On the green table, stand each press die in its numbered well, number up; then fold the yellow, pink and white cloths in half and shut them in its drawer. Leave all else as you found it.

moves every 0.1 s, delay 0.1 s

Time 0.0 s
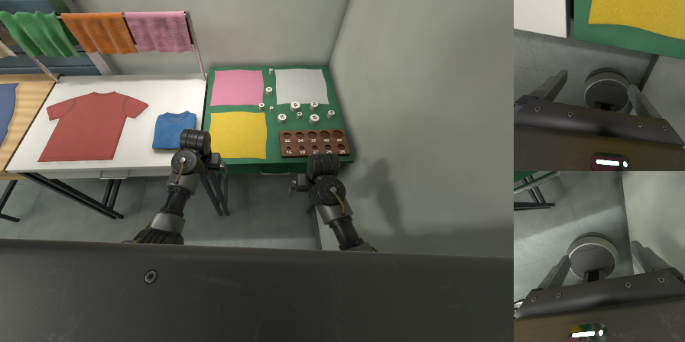C561 R545687325500600500600500496110e564641251 L454686345500600500600500496110e439637269

hold
R501496504502500500500 L500496501502500500500
R502489510504500500500 L500490502505500500500
R503479519507500500500 L500481504509500500500
R504471526510500500500 L501474506512500499500
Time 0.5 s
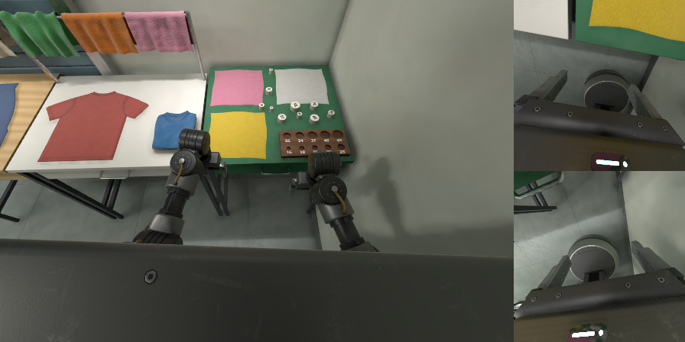C561 R545684327500600503600500496110e565641251 L454683345500600504600500496110e438638268

R505467530512500499500 L500469508514500499500
R505466531513500499500 L500468508515500499500
R505470527511500500500 L500471507513500500500
R503476522509500500500 L501478505510500500500
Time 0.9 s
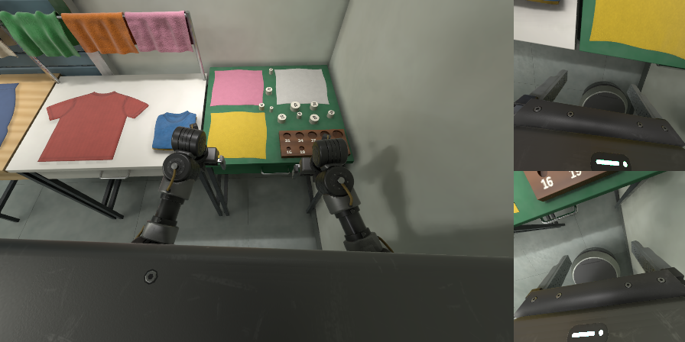C561 R547672338501598519600500496110e568639256 L454672348501597522600500496110e435639264

R502486513505500500500 L500487503506500500500
R501494506
hold
hold
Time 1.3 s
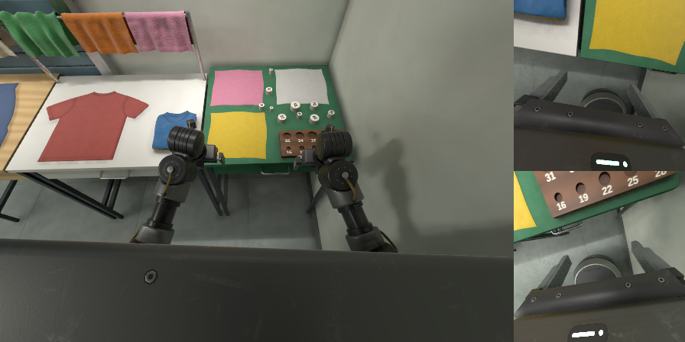C561 R548667343501597525600500496110e569639260 L454667349501596529600500496110e432639263

B501500500
B509500499
B522500496
B537500493
B550500491
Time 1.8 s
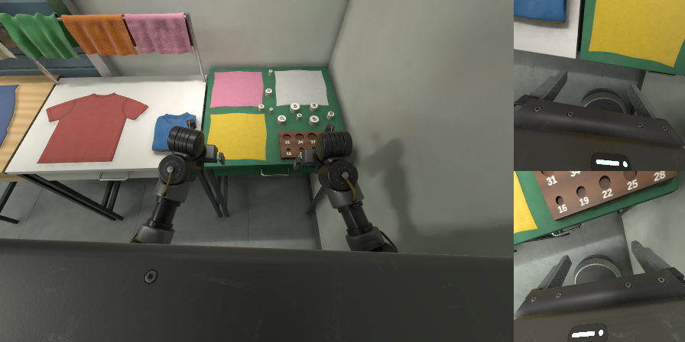C561 R548666344501597525600500496110e569639262 L454666350501595530600500496110e432639265

B559499490
B564499488
B563499489
B558500491
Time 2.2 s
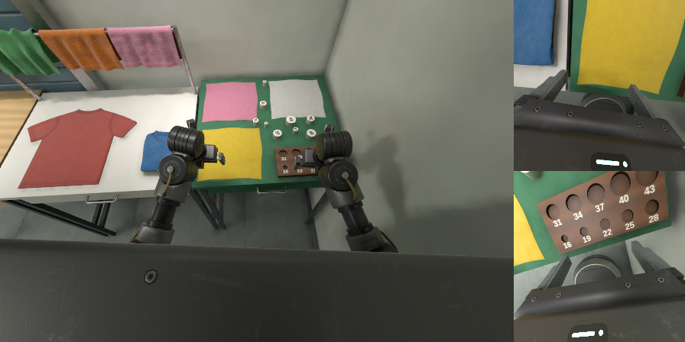C562 R548667343501597525600500496110e569639259 L454667349501596529600500496110e432639262

B550500492
L500498498 B539500493
B524500495
hold
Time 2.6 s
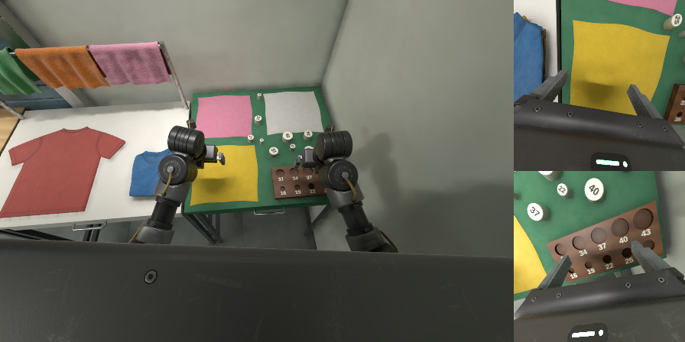C562 R548667343501597524600500496110e569639259 L454667349501596529600500496110e432639262

hold
hold
hold
hold
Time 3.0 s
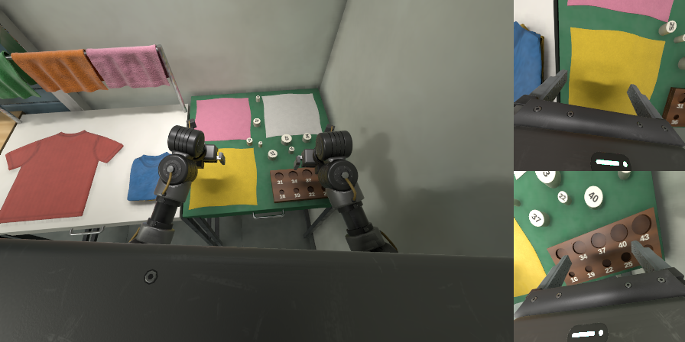C561 R548667343501597525600500496110e569639261 L454667350501596530600500496110e432639264

hold
hold
hold
hold
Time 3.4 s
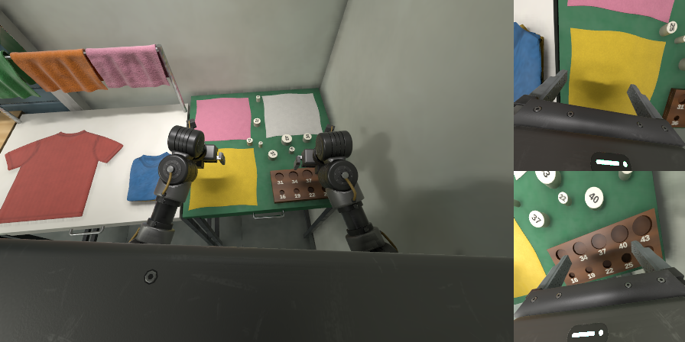C562 R548667343501597524600500496110e569639259 L454667349501596529600500496110e432639262

hold
hold
B502500500
B510500500
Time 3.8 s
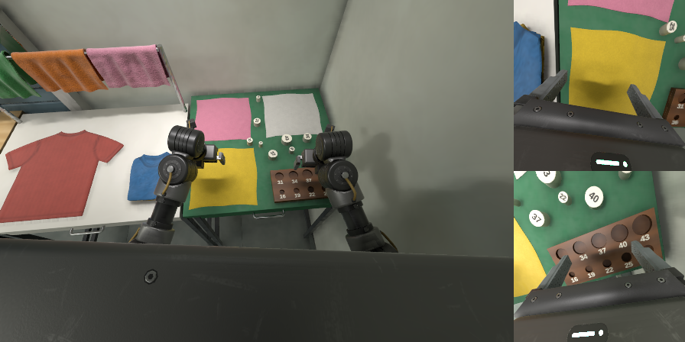C561 R548667343501597525600500496110e569639259 L454667349501596529600500496110e432639263

B524500500
B539500500
B552500499
B559500499
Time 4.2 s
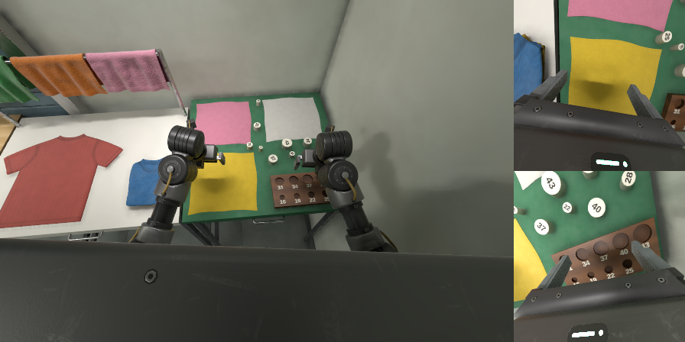C561 R548666344501597525600500496110e569639262 L454666351501595530600500496110e432639265

B563500499
B560500499
B554500499
B543500499
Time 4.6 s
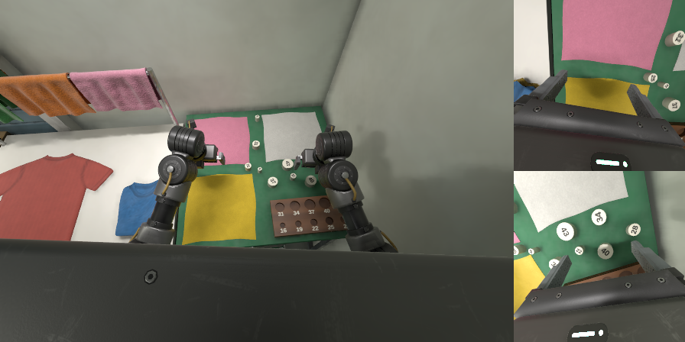C562 R548667343501597524600500496110e569639259 L454667349501596529600500496110e432639262

B530500500
B514500500
hold
hold
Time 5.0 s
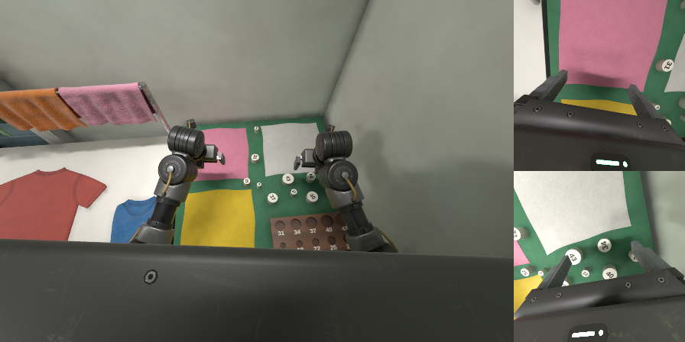C562 R548667342501597524600500496110e569639258 L454667349501596529600500496110e432639261

hold
hold
hold
hold
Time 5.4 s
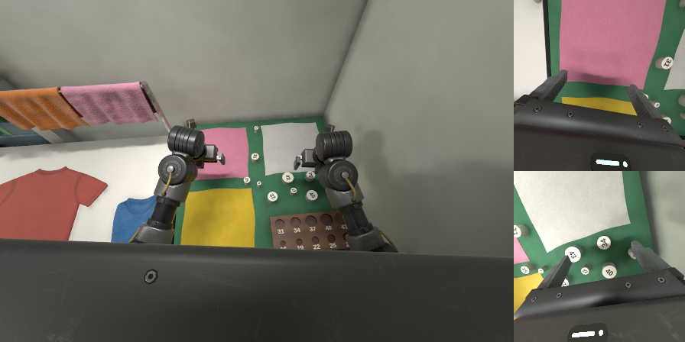C561 R548667343501597525600500496110e569639260 L454667350501596529600500496110e432639263

hold
hold
B497500500
B489500500
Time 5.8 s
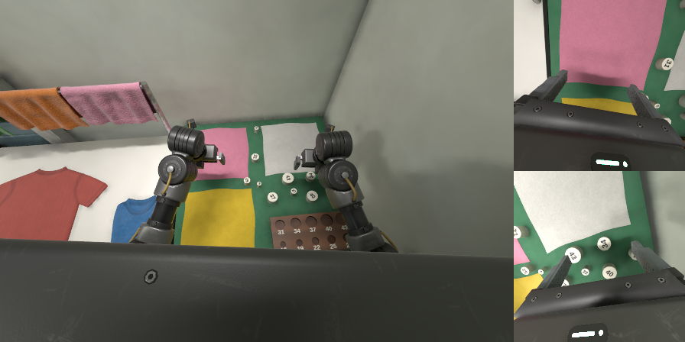C561 R548667343501597525600500496110e569639260 L454667350501596529600500496110e432639263

B476500500
B462500500
B450500500
B441500500
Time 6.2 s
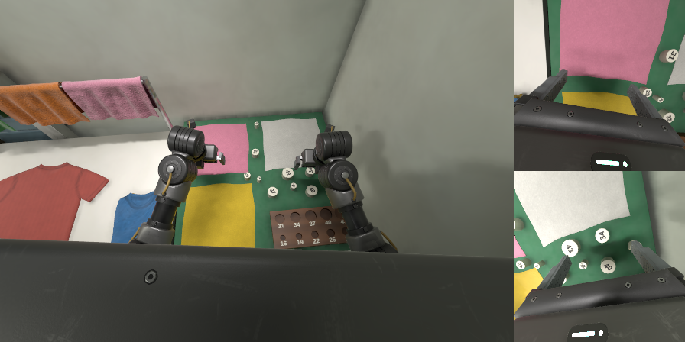C562 R548668342501597524600500496110e569638257 L454667349501596529600500496110e432639261

B436500500
B434500500
B436500499
B439500499
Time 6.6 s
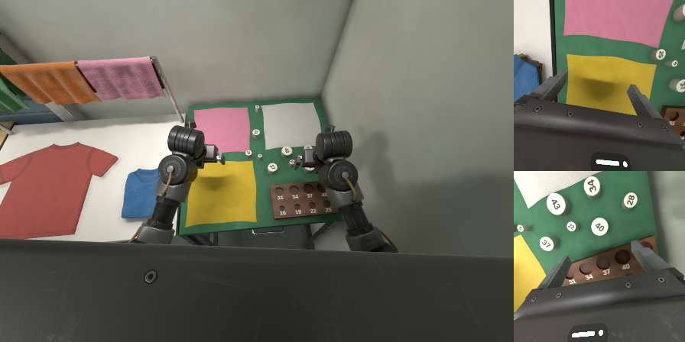C561 R548667343501597525600500496110e569639260 L454667350501596529600500496110e432639263

B447500499
B458500500
B470500500
B484500500
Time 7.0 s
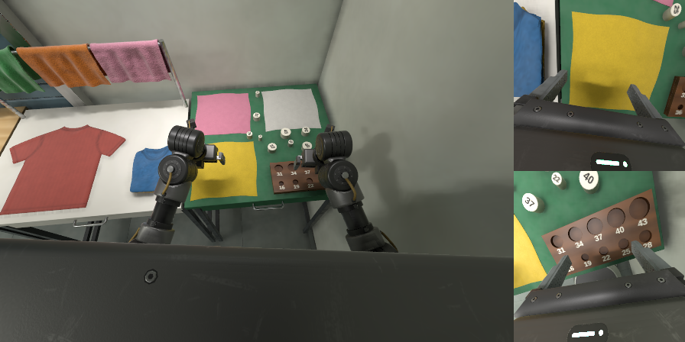C561 R548667344501597525600500496110e569639261 L454666350501595530600500496110e432639264

B495500503
B501500509
B502500519
B502500530
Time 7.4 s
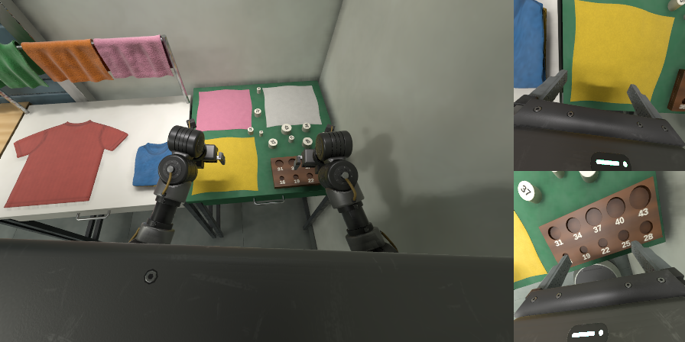C561 R548667343501597525600500496110e569639259 L454667350501596529600500496110e432639263

R498499499 B502500539
L498500499 B502500548
B503500557
L499500500 B503500565
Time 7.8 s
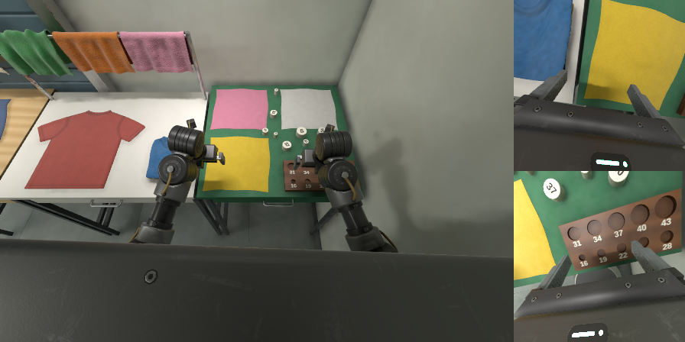C561 R547667343501597525600500496110e569639260 L454667350501596529600500496110e432639263

R499500501 B504500571
L499500499 B504500574
L499500499 B504500580
B504500584
